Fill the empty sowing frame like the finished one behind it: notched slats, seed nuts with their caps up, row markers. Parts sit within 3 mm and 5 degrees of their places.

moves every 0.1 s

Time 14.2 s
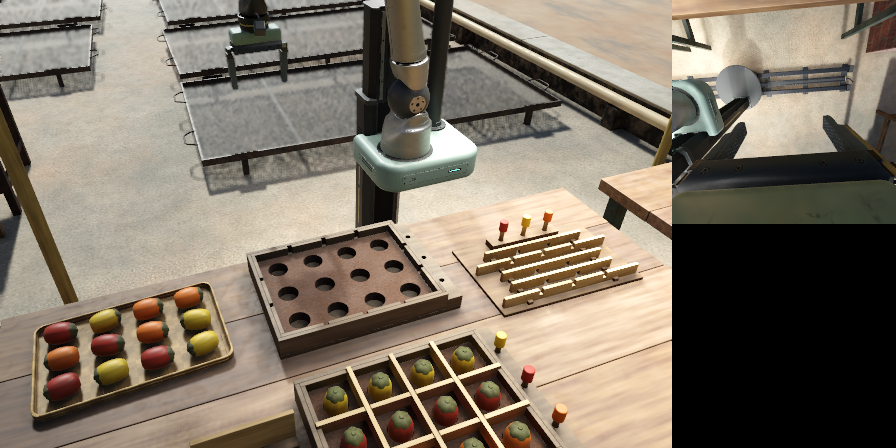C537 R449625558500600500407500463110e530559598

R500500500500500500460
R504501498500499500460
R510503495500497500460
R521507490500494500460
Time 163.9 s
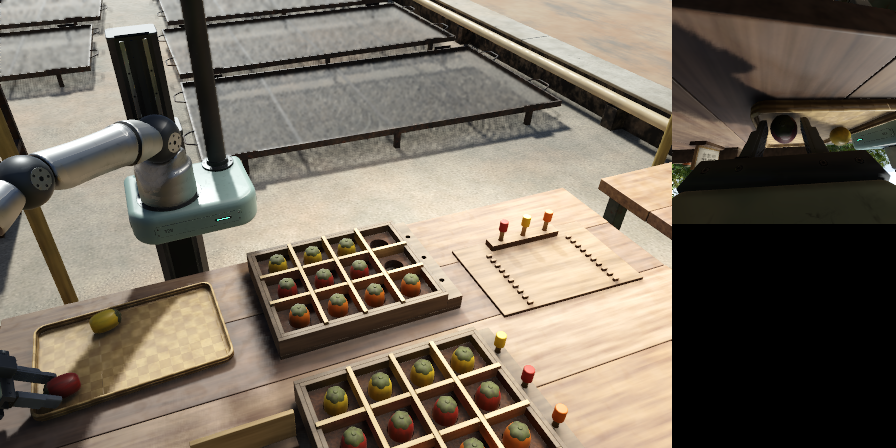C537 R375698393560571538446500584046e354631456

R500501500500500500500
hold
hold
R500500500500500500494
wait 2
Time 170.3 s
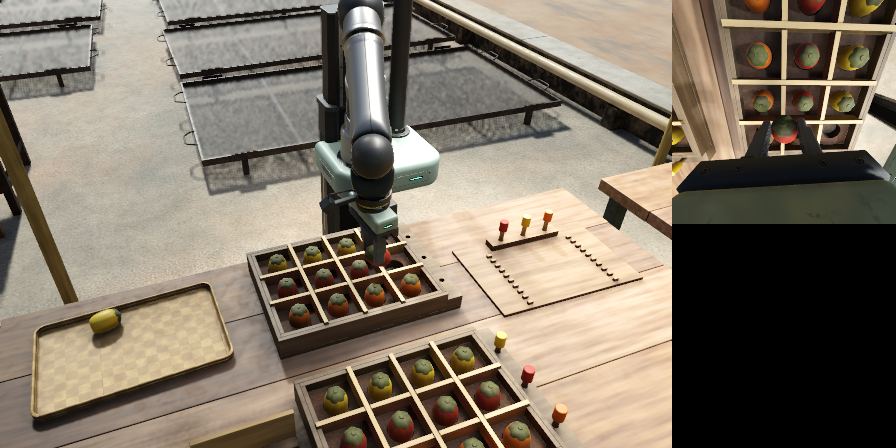C537 R515674457501600505455496589036e510577536

R510499512492502517500
R510499512492502516500
R510500512492502516500
R510500512493502517500
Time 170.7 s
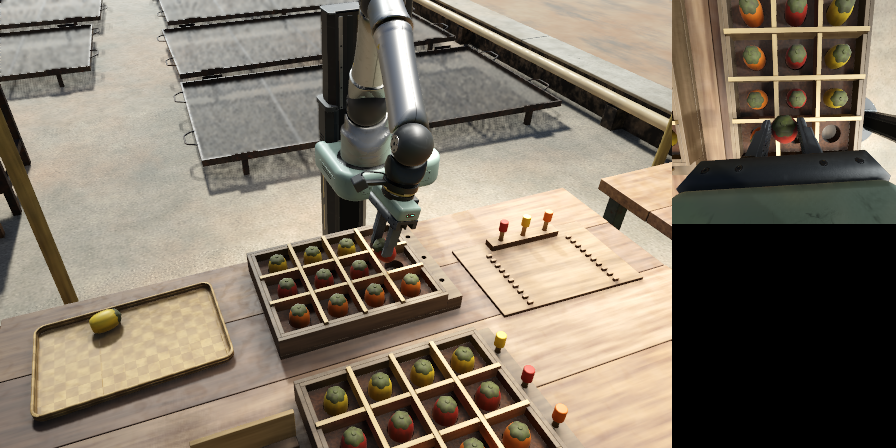C537 R518674462479598494458497591036e521572545

R510501512493502517500
R510501511492502517500
R510501512492502517500e521500507
R510501512492502517500e521502504
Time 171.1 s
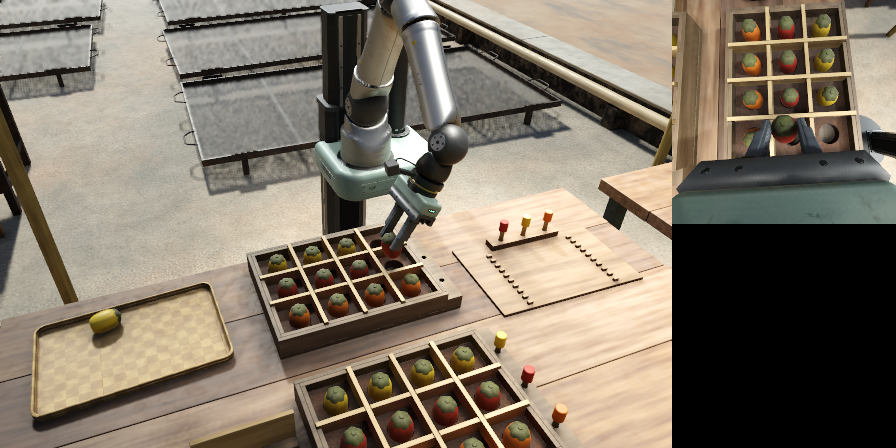C537 R523674467455588483462498592036e531571549

R509502511492502517500
R507503509494502514500
R505504506495501510500
R502503503
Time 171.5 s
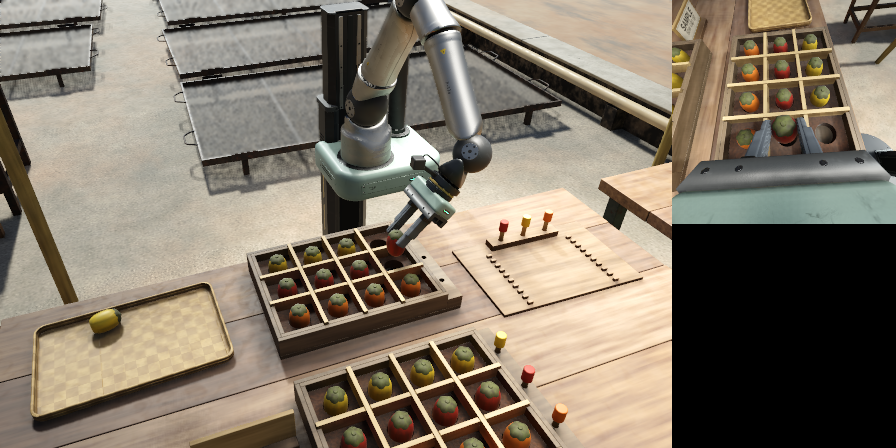C537 R526676472435572475464500593036e540573549

hold
hold
hold
R500499500500500501500
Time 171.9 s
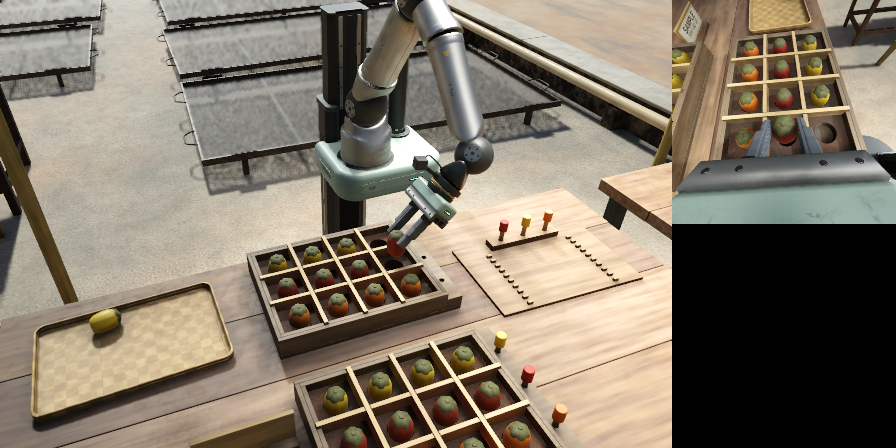C537 R526676472435572475464500593036e540573549

R500504500
R499512500501500500500
R499520500
R499527500
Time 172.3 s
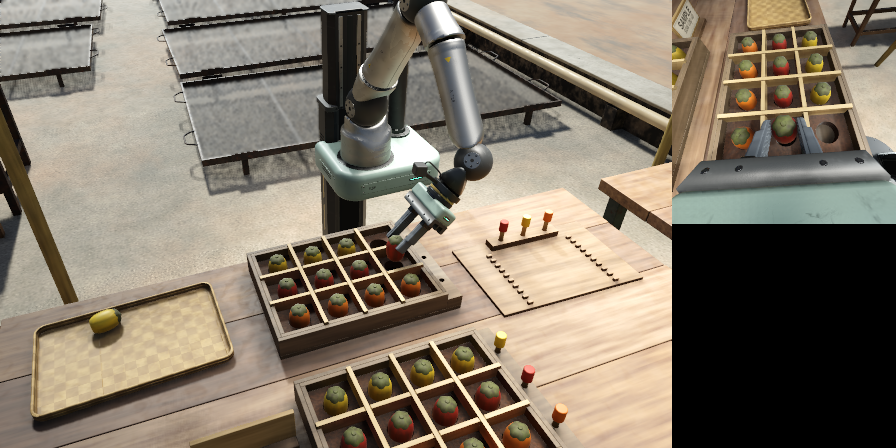C537 R526679472434571475464499593036e542575547

R500527500
R500520500500500499500
R500511500
R500506500
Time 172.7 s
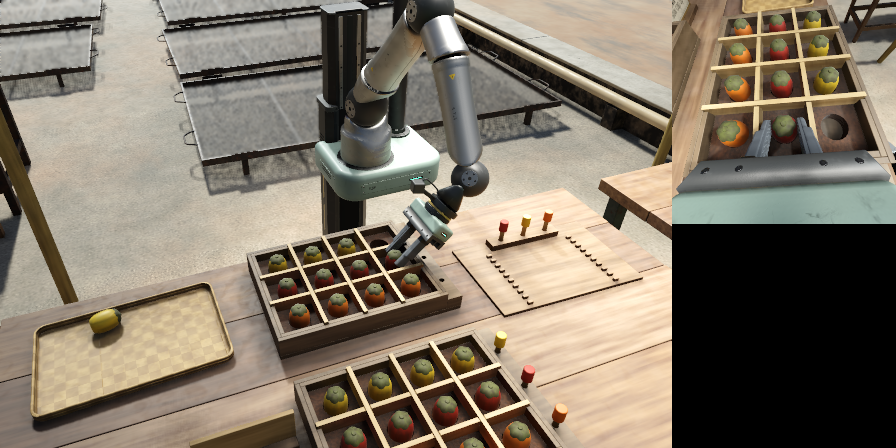C537 R526689472435572476464499593036e545579542

R500503500500500500510
R500501500500500500507
R500500500
hold
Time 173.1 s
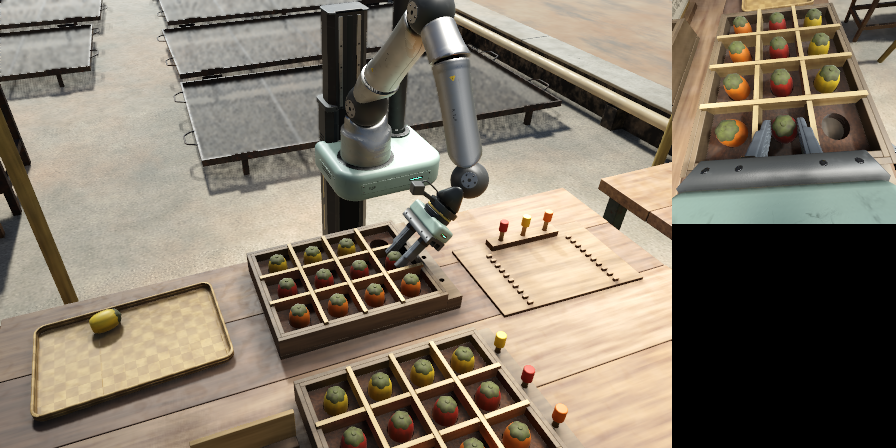C537 R526690472435572476464500593042e545579542

hold
hold
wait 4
R499500500
hold
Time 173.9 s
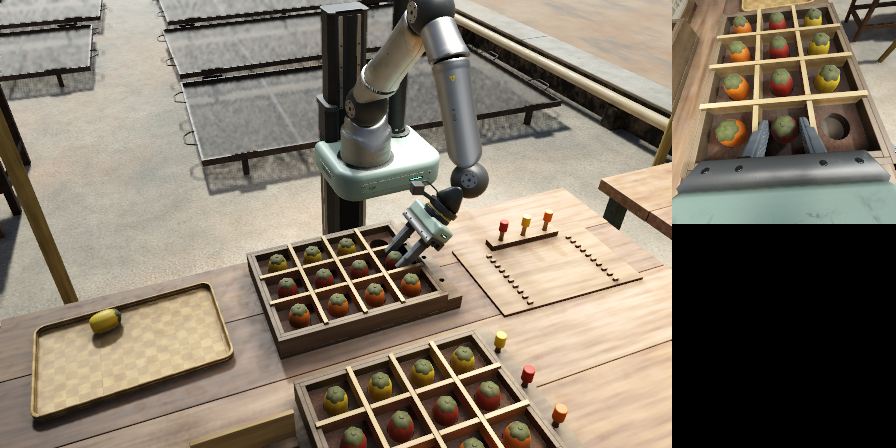C537 R526690472435572476464500593043e545579542

hold
hold
R500492500
R498484500
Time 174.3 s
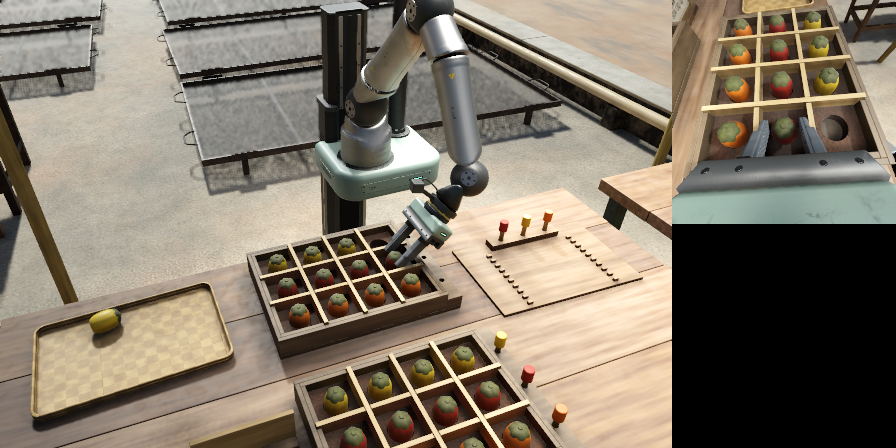C537 R526688472435572476464499593043e545579543

R489475498
R477472494500499500500
R462479491500498500500
R450490489500497501503
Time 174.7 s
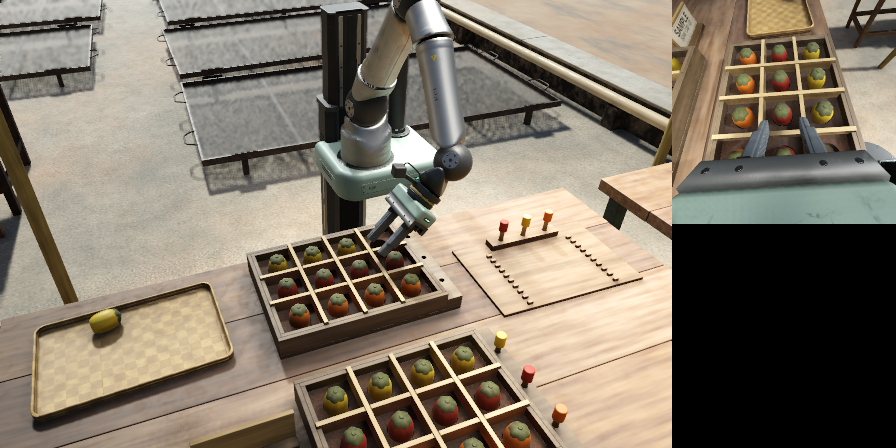C537 R516679470435572474463500593043e538573547

R445498488500497501500
R445500487500497500500e479499494
R446501487500497500500e478500493
R445501487499497500500
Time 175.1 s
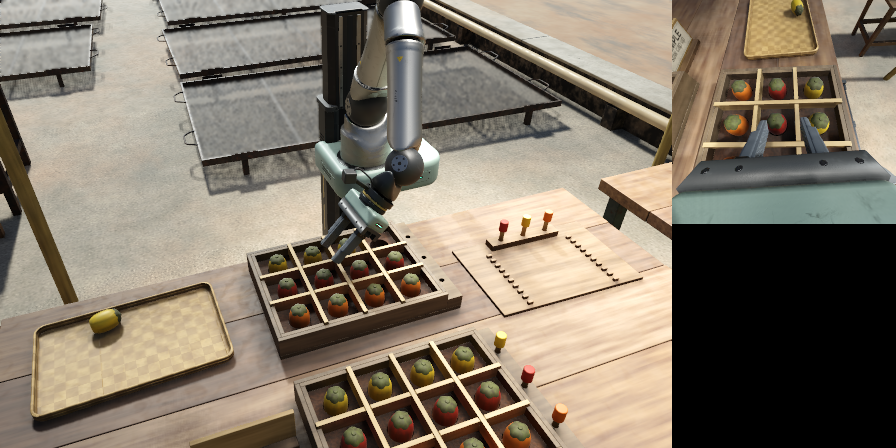C537 R489679463436572471458499591046e529573545

R446501487499496500500
R446500487500496500500
R446500488500497500500
R445501488500497500500
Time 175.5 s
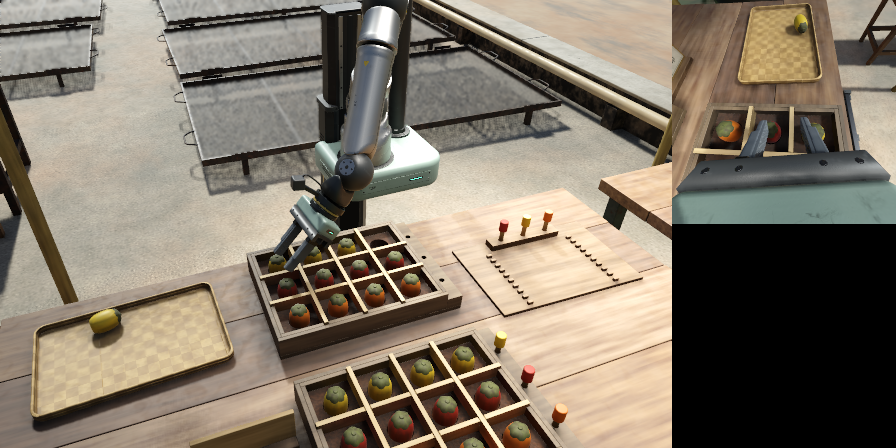C537 R465679457438572468454499589046e521575540

R445501487499496501500
R446501487499496501500
R447501488500497500500
R446501488500497500500e466511490
